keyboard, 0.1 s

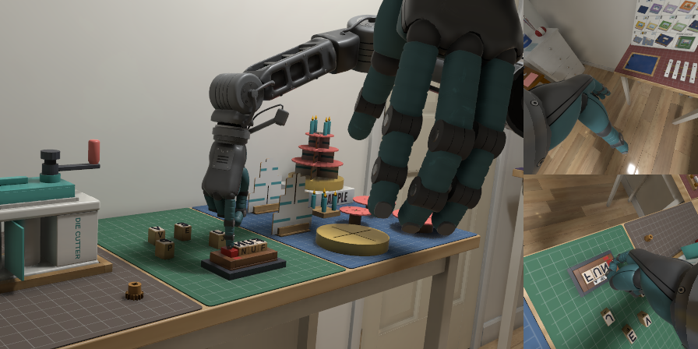R -29 284 1070, 13 89 44, -28 46 -84, 0, tips 33 78 95, 29 111 122, 6 40 64, -10 38 59. L 72 52 361, -24 95 21, -2 -23 97, 96, tips 15 12 123, 21 -106 124, 4 -106 125, -13 -107 122. Base. Camera 362, 1 18 98, 100 -7 0

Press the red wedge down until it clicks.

R> index 0 2 -1
